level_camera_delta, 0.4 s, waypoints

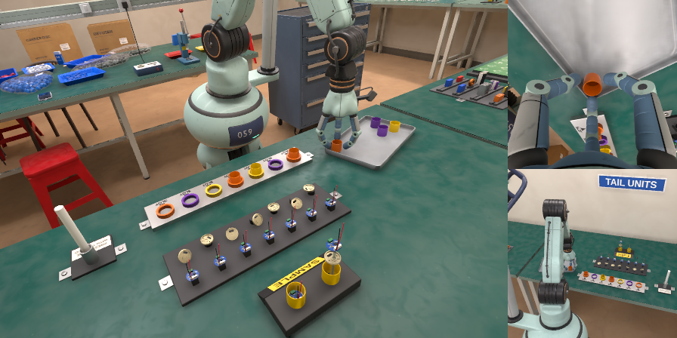R 197 406 686, 1 100 0, -26 0 -97, 38, tips 0 -27 147, 23 13 147, -24 13 147. Base. Camera 439, -5 57 82, 100 9 0

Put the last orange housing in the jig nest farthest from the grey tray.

R500500500500500500489t500505500i495497500m505498500 B500500500
